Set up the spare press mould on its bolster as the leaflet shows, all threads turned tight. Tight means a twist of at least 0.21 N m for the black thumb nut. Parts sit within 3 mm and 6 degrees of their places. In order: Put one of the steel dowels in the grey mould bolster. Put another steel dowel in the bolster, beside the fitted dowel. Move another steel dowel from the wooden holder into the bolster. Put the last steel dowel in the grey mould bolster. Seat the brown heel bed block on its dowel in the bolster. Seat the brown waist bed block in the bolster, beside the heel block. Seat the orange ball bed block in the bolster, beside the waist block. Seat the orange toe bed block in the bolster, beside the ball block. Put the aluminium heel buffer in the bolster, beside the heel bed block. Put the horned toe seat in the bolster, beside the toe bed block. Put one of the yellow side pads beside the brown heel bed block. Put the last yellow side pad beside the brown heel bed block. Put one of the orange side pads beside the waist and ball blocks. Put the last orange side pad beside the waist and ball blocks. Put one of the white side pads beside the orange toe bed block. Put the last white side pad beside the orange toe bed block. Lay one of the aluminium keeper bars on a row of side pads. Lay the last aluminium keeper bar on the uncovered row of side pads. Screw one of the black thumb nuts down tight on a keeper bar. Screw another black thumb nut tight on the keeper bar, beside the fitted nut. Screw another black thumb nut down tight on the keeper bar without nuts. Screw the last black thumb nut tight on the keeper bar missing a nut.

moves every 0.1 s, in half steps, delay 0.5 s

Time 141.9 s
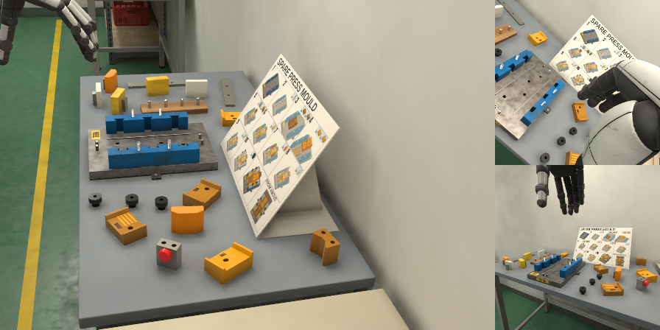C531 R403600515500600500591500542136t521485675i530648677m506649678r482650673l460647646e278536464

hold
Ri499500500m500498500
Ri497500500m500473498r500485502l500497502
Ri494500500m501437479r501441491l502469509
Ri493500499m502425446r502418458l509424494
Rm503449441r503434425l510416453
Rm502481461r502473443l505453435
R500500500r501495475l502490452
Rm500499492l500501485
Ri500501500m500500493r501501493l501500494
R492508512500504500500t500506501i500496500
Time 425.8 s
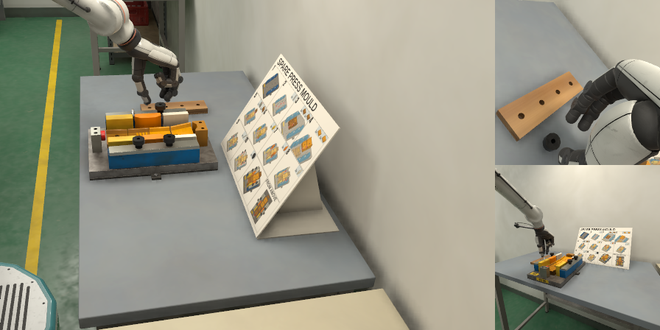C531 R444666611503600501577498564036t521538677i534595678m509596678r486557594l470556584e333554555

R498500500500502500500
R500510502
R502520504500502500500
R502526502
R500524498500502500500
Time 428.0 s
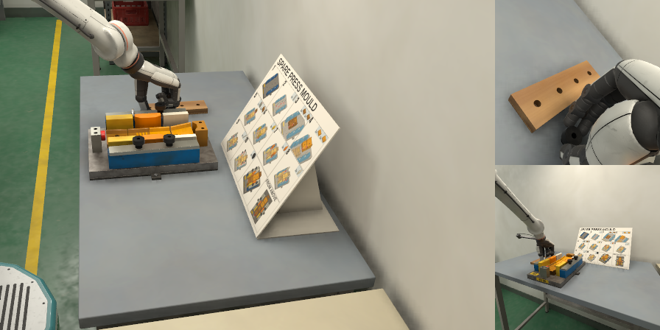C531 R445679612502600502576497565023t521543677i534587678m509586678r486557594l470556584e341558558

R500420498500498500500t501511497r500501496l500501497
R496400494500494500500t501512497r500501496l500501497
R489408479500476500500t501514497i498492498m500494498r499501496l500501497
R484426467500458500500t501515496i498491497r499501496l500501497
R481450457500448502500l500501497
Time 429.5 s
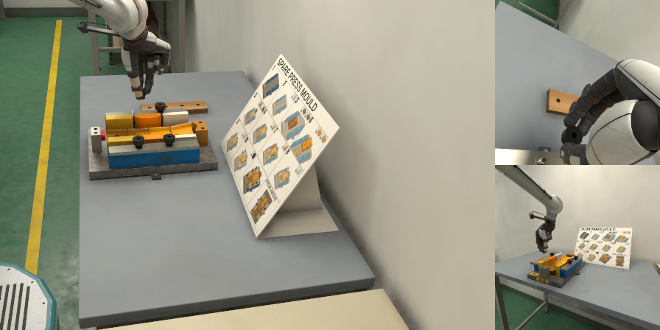C531 R436652595503600503507497600020t521545677i534587678m509586678r486560580l469560572e340557550

hold
R498498500500500502500
hold
hold
R498500500500500502500
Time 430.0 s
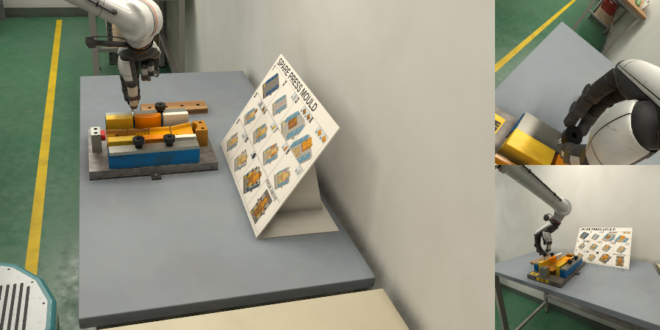C531 R432655588501600503474497597020t521545677i534587678m509586678r486560580l469560572e347560549

R500500500502500506500
R500500500
R498502498
R496504498
R498508498
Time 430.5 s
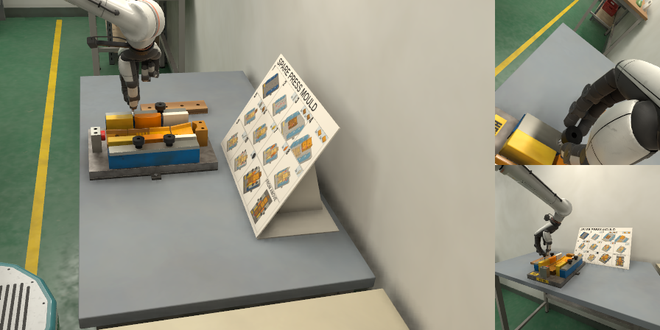C531 R432655588500600503474497597020t521545677i534587678m509586678r486560580l469560572e349561549

hold
hold
R498498500
hold
hold
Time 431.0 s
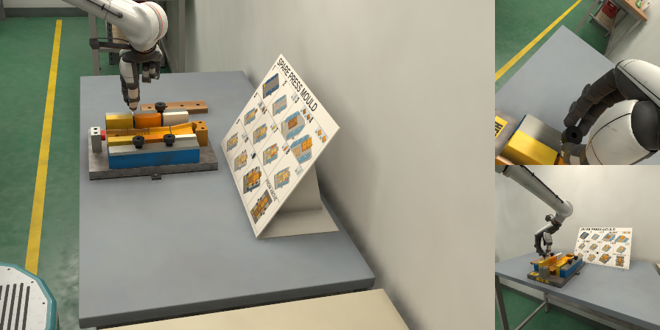C531 R432656588497600504474496597020t521545677i534587678m509586678r486560580l469560572e350562549

R498504498500500496500
R498510496500504494500
R496508496500516496500
R496504498498530498500
R498500498500542500500t502514496m499493497r499501499
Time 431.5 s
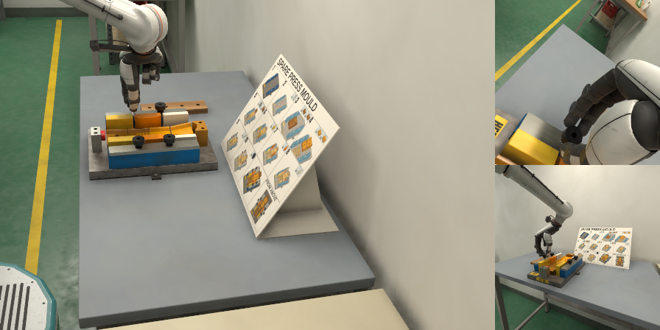C531 R432657588497600504474496597020t521545677i534587678m509586678r486560580l469560572e350562549

R498500496500546500500
R498498496500532498500
hold
hold
R485496515t502511497i499493498m500495498
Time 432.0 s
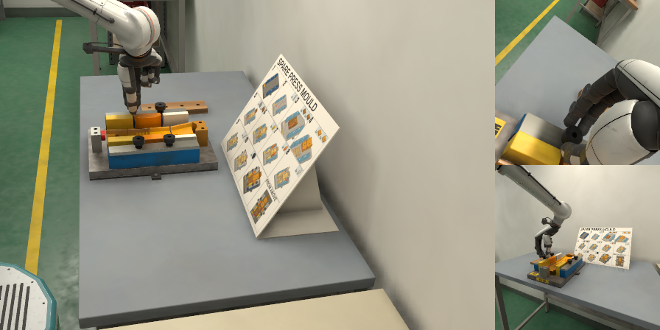C531 R432659588500600503486497599020t521546676i534587678m509586678r486560580l469560572e346559548

R474494534t501504499i500498499m500498499
R475494546t501502500i500503501m500501501
R487496549t502505499i501506502m500503501
R507496543t498507498i500505500m500504500
R524498532t496506498i500504500m500504500
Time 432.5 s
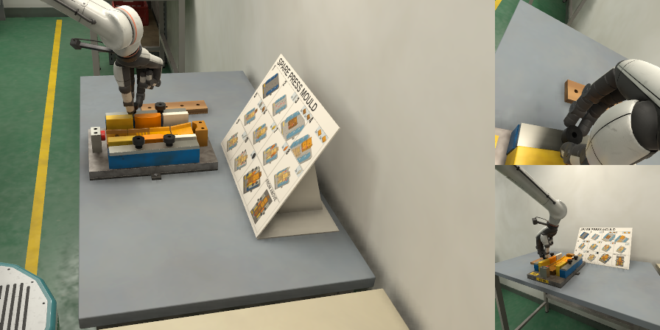C531 R432659588500600504509496600020t521546676i534587678m509586678r485561579l469560572e340556548

R533498514t494501499i500504500m500505500
R538498499t492497499m500503500
R531498480t492495500
R522500467t493492501r501500500l499500500
R507500462t496490502
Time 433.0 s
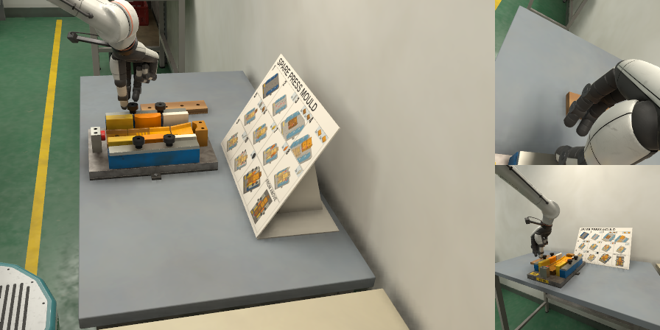C531 R428659598500600503509497600027t527539677i534589678m509587678r485561579l469560572e337556550

R490500463t499489502
R476500470t502491502
R467500484t504494502r499500500l501500500
R462498499t506498501
R465498514t505502500
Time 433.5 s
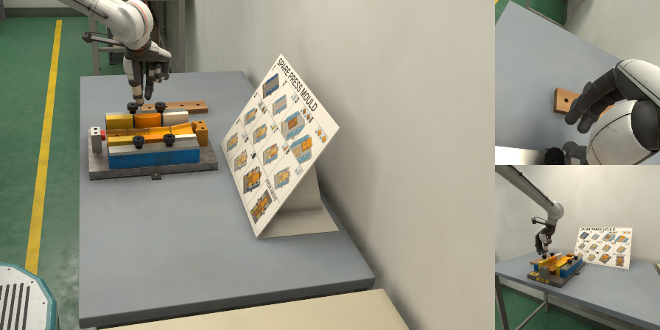C531 R437658596501600503508497600026t517545675i534593678m509591678r486561579l468560572e343558550

R476498526t506505500
R490498533t505508499
R506498536t502511498
R522498530t499514498
R533498516t495512498
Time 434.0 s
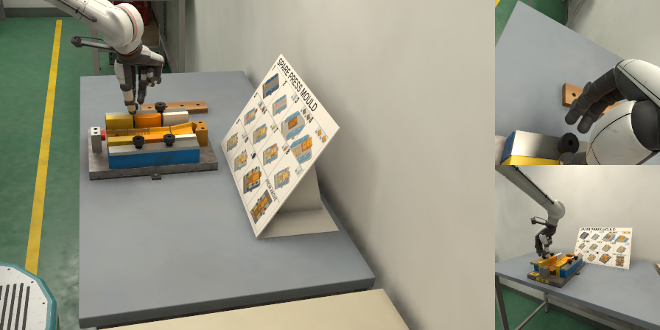C531 R430659592501600504508496600040t518531678i534593678m509591678r486560579l468560572e337555549

R540498501t491509498
R535498482t488503499
R524500470t491498500
R506498464t495495501
R492498463t498492502
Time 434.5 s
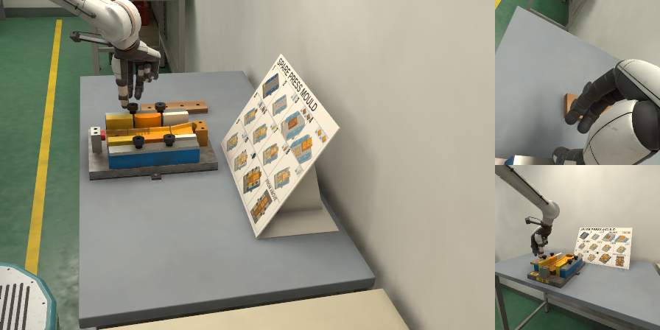C531 R430659599500600503509497600031t531540677i534593678m509591678r486560579l468560572e340557551

R476498472t501492502
R467500484t504492502
R462500499t508493502
R463500516t510498501
R474500528t510503500
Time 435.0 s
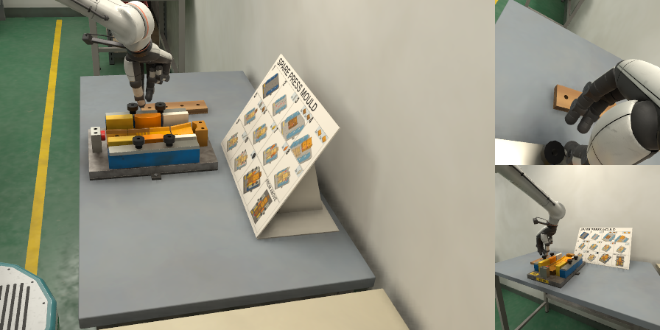C531 R437659594501600504508496600024t516547675i534593678m509591678r486560579l468560572e343558549

R490500535t507508499
R506498536t503511498
R520498531t499513498
R533498516t495511498
R538498501t492508498r501500500
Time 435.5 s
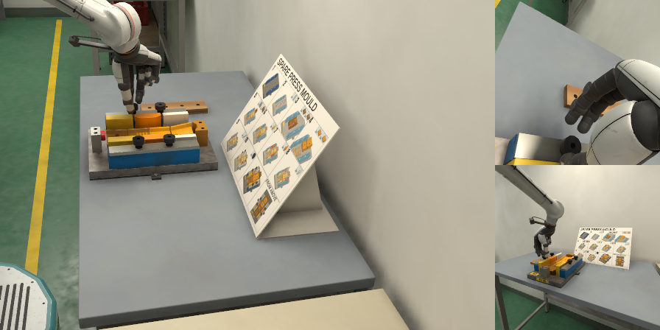C531 R430659592501600504508496600040t517531678i534593678m509591678r486560579l468560572e337555549

R533498482t491501499
R522500471t492497500
R506500464t493493502
R492498463t496490503
R478498470t500488503r499500500
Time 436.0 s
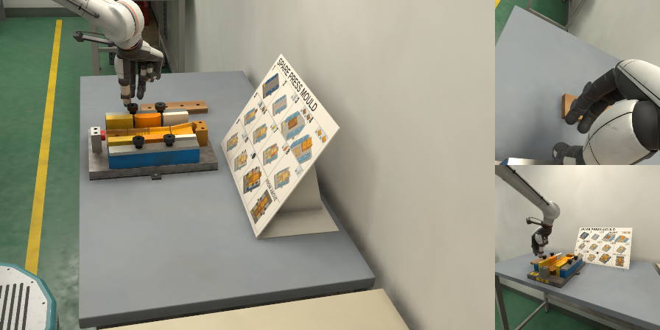C531 R431659600500600503509497600027t529544676i534593678m509591678r486560579l468560572e340557551

R467500482t503489503
R462502499t507491502
R463502516t509497501
R474500528t509502500
R490500535t507507499
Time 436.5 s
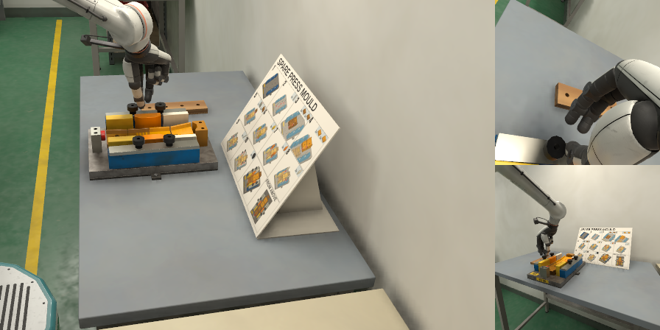C531 R436658592501600504508496600025t514546675i534593678m509591678r487560579l468560572e342557549

R506498536t503510499
R518498531t499512498
R517498517t495512498
Rt492509498
Rt490505499
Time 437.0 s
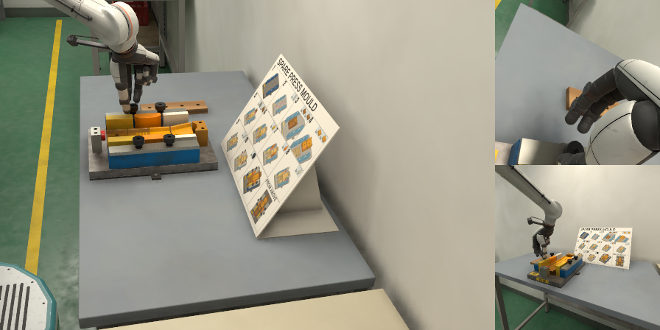C531 R428659594501600503509497600041t523530678i534593678m509591678r486560579l468560572e337555549

Rt488504499
R508498501t487504499
R522498499t486503499
R530498494t491499500
R529498482t495496501
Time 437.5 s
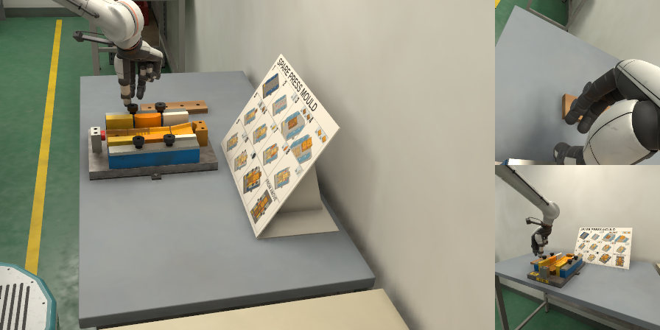C531 R430659600500600503509497600030t530541676i534593678m509591678r486560579l468560572e339556551

R520498473t502495501
R506498466t505496501m500501500r500499502l501500502
R494498468t506497501r500498506l502496504
R489498479t506496501
Rt507497501l501498503
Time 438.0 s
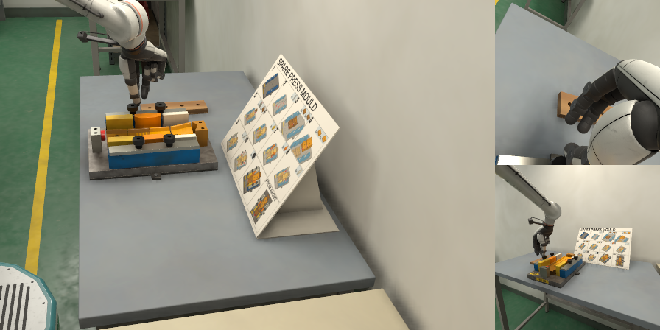C531 R435659599500600503509497600025t515546675i534593678m509591678r486560579l468560572e343558551

Rt507498501r500500502
Rt507498501
R492500497t508498500l500501501
R480502495l500501501
R466502492t509498500
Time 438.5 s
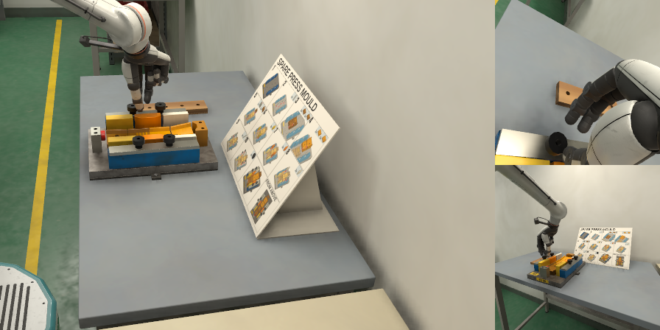C531 R436659592501600504508496600030t517541676i534593678m509592678r486558585l470556576e343558549

R458500501
R459500515t512501501
R474498530t507506500
R488500533t502507499
R494500524t498506499
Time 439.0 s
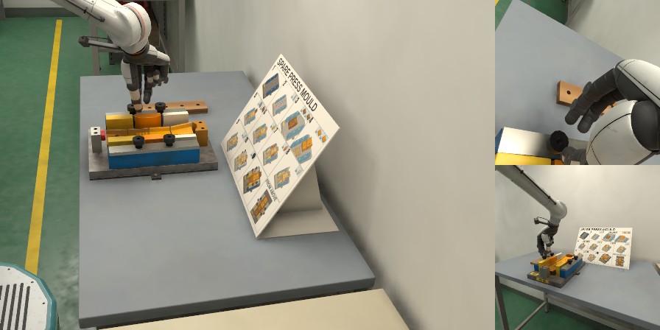C531 R435659591502600503508496600031t516540676i534593678m509592678r486558587l469557578e341557549

Rt496505499
Rt494501500r500499502l501499502
Rt494499500
R502498500t493498500
R511498509t493498500
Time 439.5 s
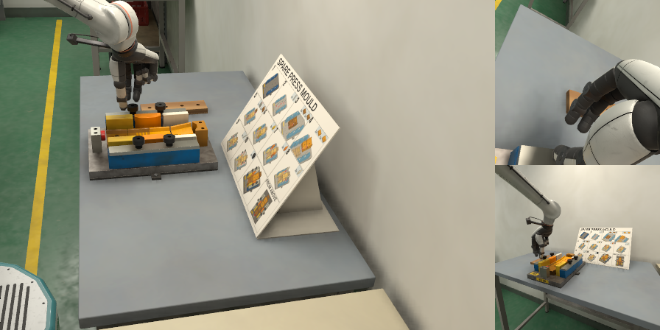C531 R428659596501600503508497600033t529538677i534593678m509592678r486558587l469557578e336555550

R523498518t492498500
R533498512t490499500
R540498499t488499500
R539498481t483499500
R536500470t481498500
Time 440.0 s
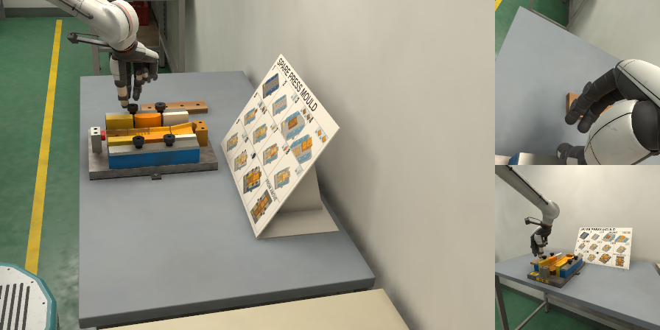C531 R428659597500600503509496600030t526542676i534593678m509592678r486557589l470556580e337555550

R530498474t473495500
Rt467491500
Rt463488501
Rt461486500
Rt463483501
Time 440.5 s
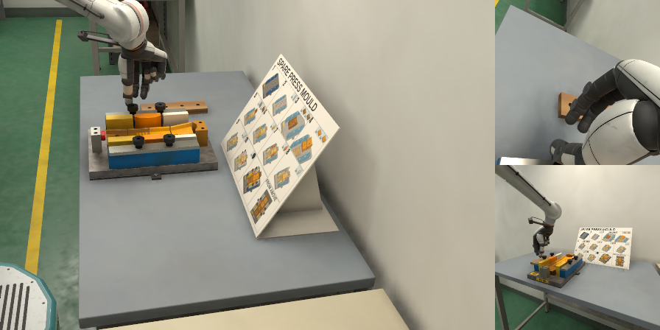C531 R433659599498600504511496599026t539546676i534593678m509592678r486557589l470556580e343558551

R517496489t461480500i500501500m500501500r500500501l500500501
R492496505t460478500r500500503l500500502
R471492518t459477500l500500503
R481484513t462480498r500500503
R503478486498498496500t470485497r500500502l501500502
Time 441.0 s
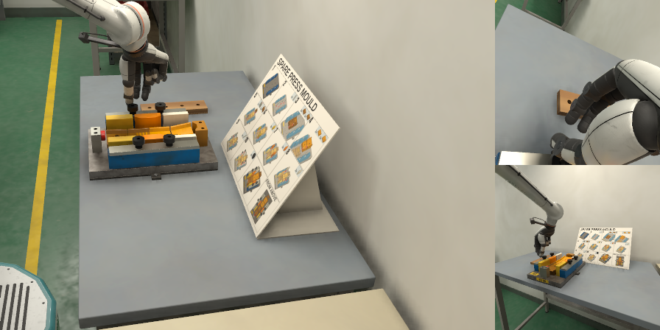C531 R434659598498600505511496599022t539549675i534593678m509592678r486557589l470556580e343558550

R514486437498510500500t483487498r500500502
R516500403500526500500t497488501
R508500432500544500500t520508503
R499498480500554500500t525513503
R496498502498554498500t521512501
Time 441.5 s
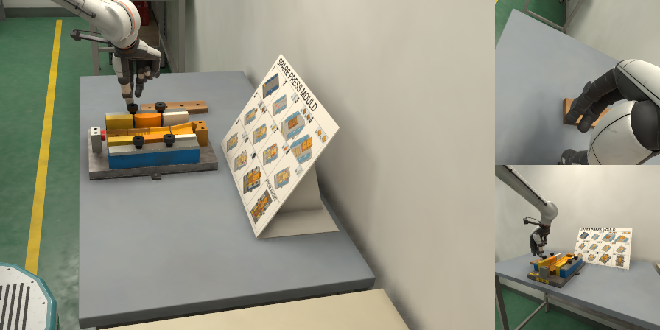C531 R429658602500600504511496599034t507538675i534594678m509593678r486557592l469556583e337555551

R496500502498546498500t511506500
R496506500498526498500
R496512500498508498500
R498514500
R500512500
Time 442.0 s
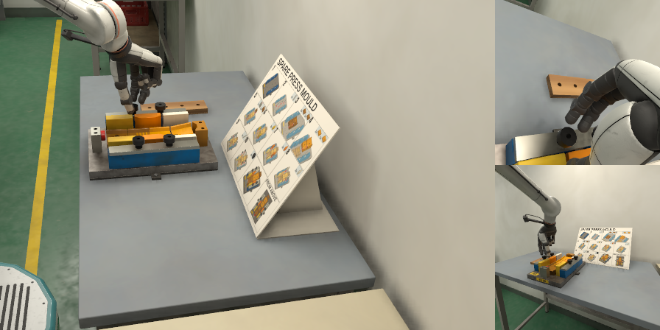C531 R432657587501600504544496589037t514536677i534594678m509593678r486557594l470556584e326552547

R498506500
hold
hold
Rt500499500i500499499
Rt500504500i500494500m500496500
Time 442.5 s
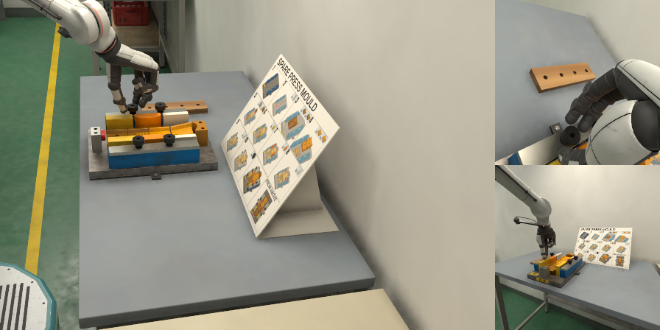C531 R431660588502600502559497581033t521539676i534594678m509593678r486557594l470556584e323551548

Ri500495500
Ri500495500m500496500
Rt500504500i500501500m500495500
Rm501500500
Rt500504500m500501500
Rt500504500
Rt500499500i499498500m500499500
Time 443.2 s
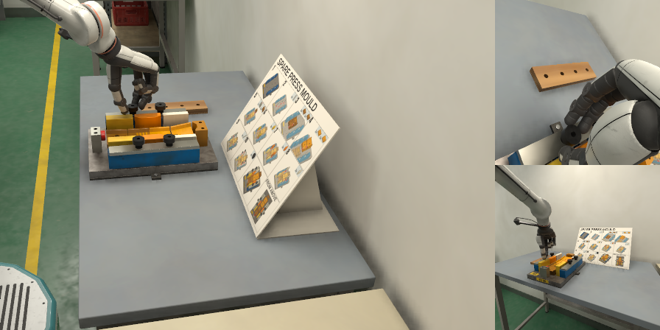C531 R431660588502600502559497581026t521542676i534590678m509590678r486557594l470556584e323551548

Rt501513496i498491498m500492497r500500498l500500498
Rt502527490i498485495m499486494r500500496l500500496
Rt504536485i497481493m499482492r500500496l501501496
Rt504535486m499484493r500500496l501501496
R498500500500514500500m500484493r500500496l501501497
R498500500500538500500r500500496l500501497
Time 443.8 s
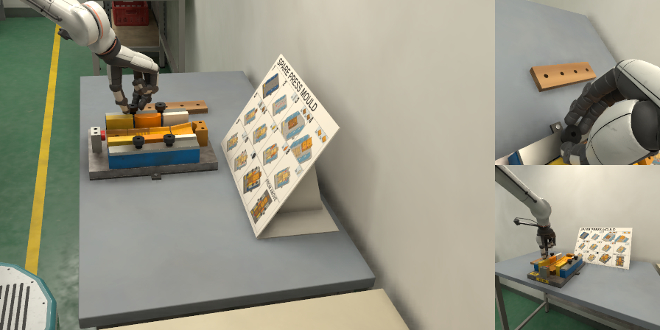C531 R431660588502600502559497581023t522546676i534590679m509589678r486557594l470556584e323551548

R498500500500550500500r500501496l500501497
R498500500500544498500r499501496l500501497
R500500498498538498500
R500500498498536500500t512534486m499482492r500501497l500501497
R500498496498532500500
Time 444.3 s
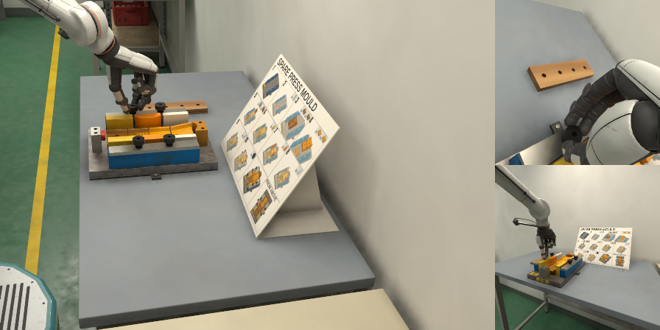C531 R431660588502600502569497572018t519549676i534587677m509587677r486557586l470557578e320551548

R500498496498530498500t515534487i497485495m498481492r500502498l500501498
R500498496500530498500
R500498496500528500500t517534487r499502499
R500498496498528500500
R500498498498532500500t518534486
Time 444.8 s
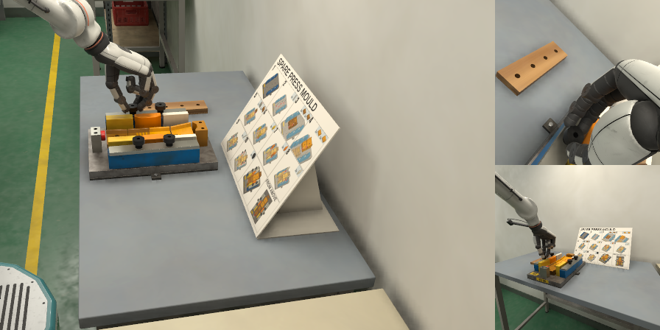C531 R431660588502600501589498545017t514549675i534586677m510589677r486559581l469559573e314550548

R500498500500532500500
R500498502500532500500t518534486i496483494m500485493r500501499
R500498502498532500500
R500498504498522500500t520534486i495482493
hold
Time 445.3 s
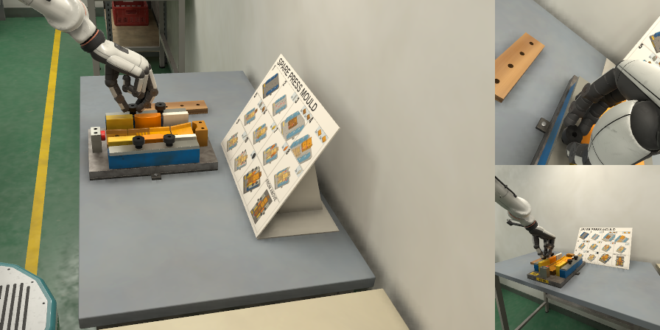C531 R431661587503600500598497517015t514550675i535587678m508586677r486561580l469559572e311550548

Rt523534486i495481493
R500498502500504500500
hold
Rt524535486m500488495
R500498504500504502500
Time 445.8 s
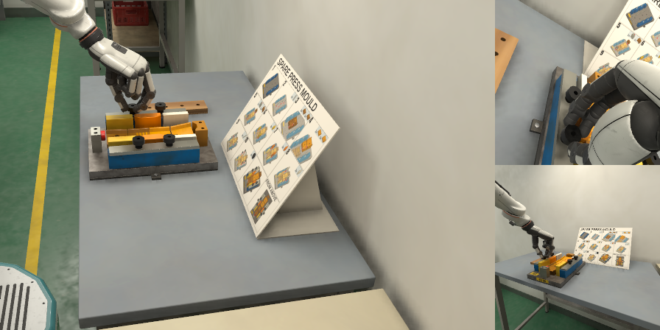C531 R431661587503600499600497497014t513551674i534587678m508584676r486561579l469559572e312550549

R500498504500524502500t525535485
R500498504500548500500
R500498504500544500500t526535485i496479492m500488494
hold
R502498504500508500500
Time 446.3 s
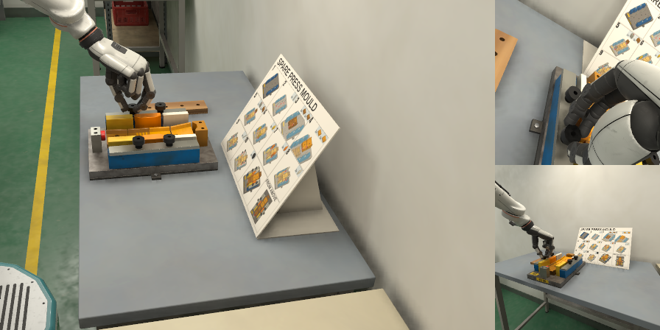C531 R431661587503600499600497497014t513551675i534588678m508584676r486561579l469559572e312550549

hold
hold
Rt517532488i495481493m499489495
Rt512515496i497491497m500495498
Rt501500500i500501500m501500500
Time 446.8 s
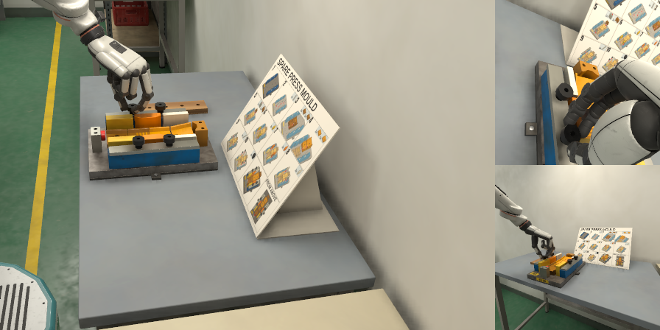C531 R431661587503600499596497473014t513551675i535587678m508583676r486561579l469559572e314550551

Rt501499500m501501500
Rt502499500i500502500m500501500
Rt503499500i500502500m500502500
Rt503497500i500504500m500504500
Rt507494501i499504500m500507500r500498506l501498505
Rt510494501i499501500m500507501r500498505l500498505
Rt509495501m500504501r500497509l501497508
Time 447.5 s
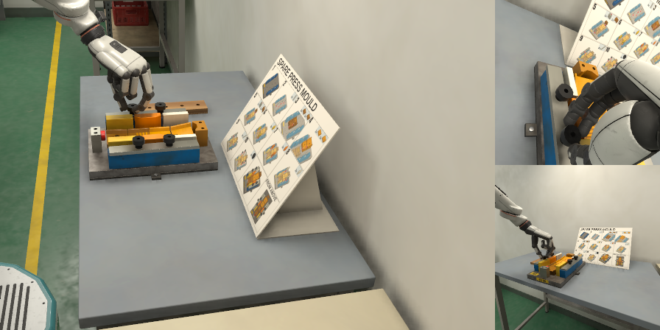C531 R431660587503600499596497472017t510548675i535589678m509585676r486561579l469559572e315550551

Rt504499501i499499500m500500501r500500505l500499505
Rr500501505l500501504
Rt499501500r500500503l501500502
Rl501499503
Rr500499502
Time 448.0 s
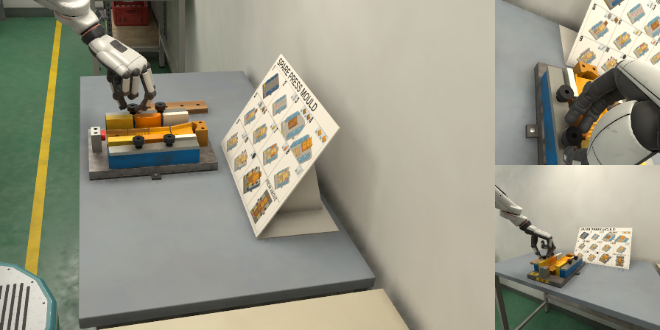C531 R431660588503600499596497471030t518541676i535593678m509592677r486559584l469558576e315550551

Rr500499502
hold
R498492500t500495500i500505500m500505500r500499501
R498472500
R500446498
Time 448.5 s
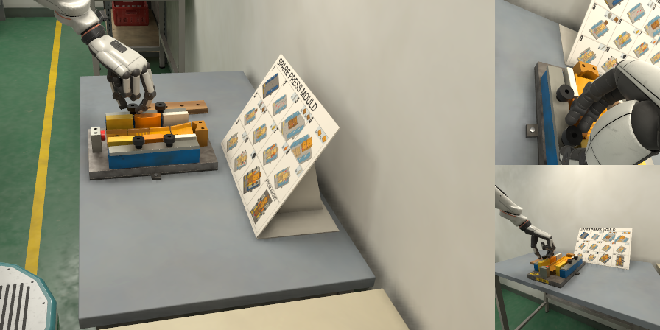C531 R431660588503600499596497471031t521540676i534592678m509592678r486558592l470556584e315550551

R500416498
R501396492
R500388474
R498396446
R496434412500500502500
R496468383
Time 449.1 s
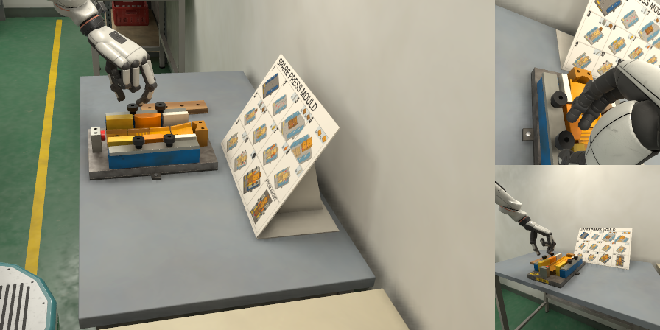C531 R431652588503600499596497471040t521536676i534597678m509597678r486557594l470556584e313550550

R494488373500500502500
R493496371
R493500371498502502500
R493500371
R493500369
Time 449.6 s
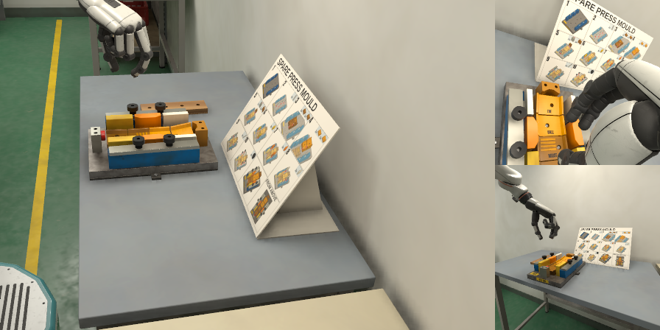C531 R430629573502600499596498472040t521536676i534597678m509597678r486557594l470556584e301550544

R493500371
R493498373498502502500
R493500373
R492502379
R493504395
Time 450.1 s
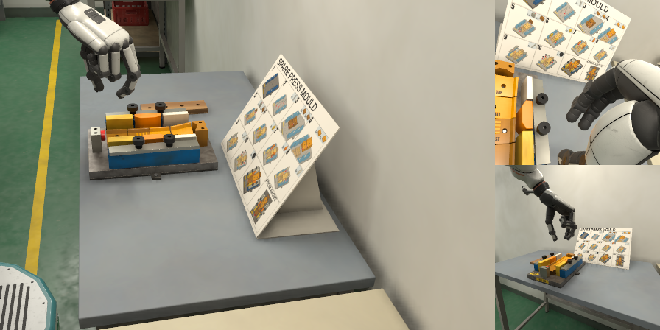C531 R428628535501600500596499472040t521536676i534597678m509597678r486557594l470556584e293551547

R495514429
R496520464
R499514486
hold
hold
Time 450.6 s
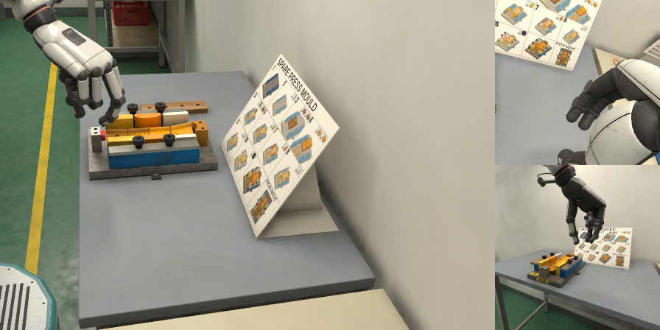C531 R427628505500600501596500472040t521536676i534597678m509597678r486557594l470556584e299550549

hold
hold
hold
R500500502
hold
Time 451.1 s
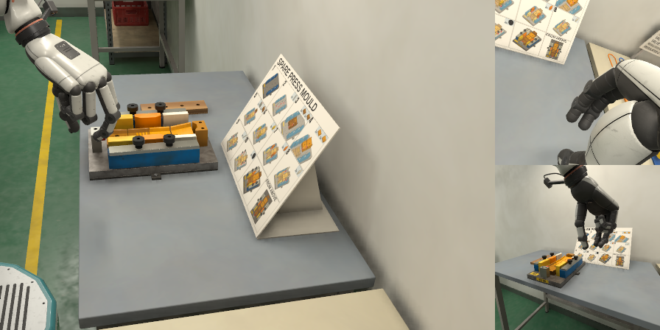C531 R427631497500600500596500471040t521536676i534597678m509597678r486557594l470556584e303550548

hold
hold
hold
hold
hold
hold
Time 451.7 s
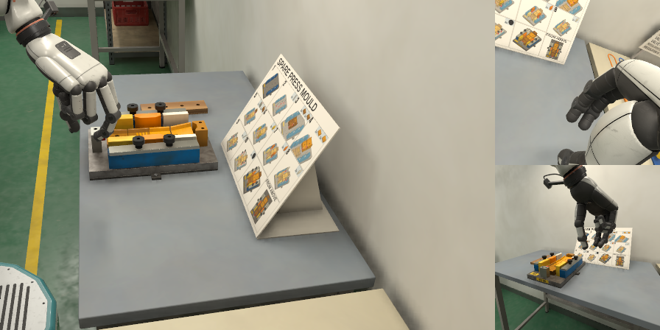C531 R427631498500600499596500471040t521536676i534597678m509597678r486557594l470556584e303550548

hold
hold
hold
hold
hold
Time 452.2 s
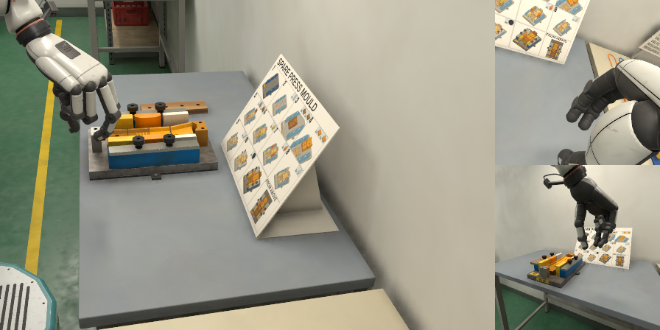C531 R427631498500600499596500471040t521536676i534597678m509597678r486557594l470556584e303550548

done
